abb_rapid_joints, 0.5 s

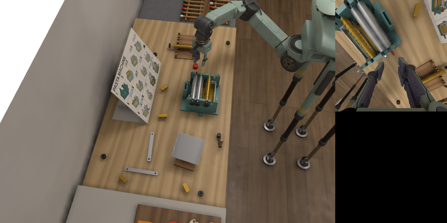R joints 38 111 -73 90 -68 106 1, 714 98 175, 0 0 -100, 84 -54 0, 36. Torso joints 551. Base. Camera 668 1179 1387, 11 -52 -85, -98 -18 -2
MoveAbsJ [38.0,111.2,-73.0,90.3,-67.6,105.7,1.3], vmax, fine, tool0;
g_MoveTo 35.8;
Set_torso [551.5];
Set_base [0.0,0.0,0.0];

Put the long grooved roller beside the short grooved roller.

MoveAbsJ [45.5,109.8,-78.2,82.2,-71.5,103.7,9.8], vmax, fine, tool0;
